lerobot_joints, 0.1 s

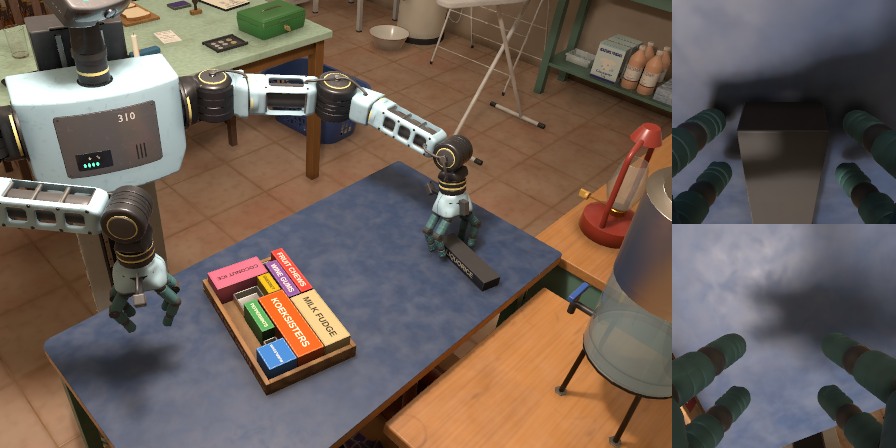R joints 107 20 -103 85 -73 85 -14, 494 -42 115, 0 0 -100, -22 -98 0, 43, tips 18 -30 131, 19 30 131, -19 30 131, -19 -30 131. L joints 84 77 -93 54 -81 69 66, 481 646 19, 24 1 -97, -2 100 0, 68, tips 19 42 131, 19 -42 131, -19 -42 131, -19 42 131. Torso joints 614. Base. Camera 1276 -139 913, -67 40 -62, 47 88 5
{"right_j1.pos": 107.3, "right_j2.pos": 19.5, "right_j3.pos": -102.8, "right_j4.pos": 85.0, "right_j5.pos": -73.4, "right_j6.pos": 84.5, "right_j7.pos": -14.4, "right_grip.pos": 39, "right_thumb_x.pos": 18.5, "right_thumb_y.pos": -29.7, "right_thumb_z.pos": 131.5, "right_index_x.pos": 18.6, "right_index_y.pos": 29.6, "right_index_z.pos": 131.0, "right_middle_x.pos": -18.6, "right_middle_y.pos": 29.6, "right_middle_z.pos": 131.3, "right_ring_x.pos": -18.6, "right_ring_y.pos": -29.8, "right_ring_z.pos": 130.8, "left_j1.pos": 84.4, "left_j2.pos": 76.9, "left_j3.pos": -92.8, "left_j4.pos": 53.6, "left_j5.pos": -80.6, "left_j6.pos": 69.4, "left_j7.pos": 66.1, "left_grip.pos": 61, "left_thumb_x.pos": 18.6, "left_thumb_y.pos": 41.9, "left_thumb_z.pos": 130.5, "left_index_x.pos": 18.6, "left_index_y.pos": -41.9, "left_index_z.pos": 131.0, "left_middle_x.pos": -18.6, "left_middle_y.pos": -41.6, "left_middle_z.pos": 131.0, "left_ring_x.pos": -18.6, "left_ring_y.pos": 41.5, "left_ring_z.pos": 130.9, "t1.pos": 614.0, "forward.pos": 0.0, "left.pos": 0.0, "turn_left.pos": 0.0}

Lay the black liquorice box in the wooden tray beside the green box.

{"right_j1.pos": 107.3, "right_j2.pos": 19.4, "right_j3.pos": -102.8, "right_j4.pos": 84.9, "right_j5.pos": -73.4, "right_j6.pos": 84.5, "right_j7.pos": -14.4, "right_grip.pos": 39, "right_thumb_x.pos": 18.5, "right_thumb_y.pos": -29.9, "right_thumb_z.pos": 131.5, "right_index_x.pos": 18.6, "right_index_y.pos": 30.0, "right_index_z.pos": 131.8, "right_middle_x.pos": -18.6, "right_middle_y.pos": 29.9, "right_middle_z.pos": 131.3, "right_ring_x.pos": -18.6, "right_ring_y.pos": -30.2, "right_ring_z.pos": 131.6, "left_j1.pos": 84.4, "left_j2.pos": 76.9, "left_j3.pos": -92.8, "left_j4.pos": 53.5, "left_j5.pos": -80.6, "left_j6.pos": 69.3, "left_j7.pos": 66.1, "left_grip.pos": 38, "left_thumb_x.pos": 18.6, "left_thumb_y.pos": 28.9, "left_thumb_z.pos": 130.5, "left_index_x.pos": 18.6, "left_index_y.pos": -29.8, "left_index_z.pos": 131.0, "left_middle_x.pos": -18.6, "left_middle_y.pos": -29.6, "left_middle_z.pos": 131.0, "left_ring_x.pos": -18.6, "left_ring_y.pos": 29.5, "left_ring_z.pos": 130.9, "t1.pos": 613.9, "forward.pos": -0.1, "left.pos": 0.2, "turn_left.pos": 0.0}
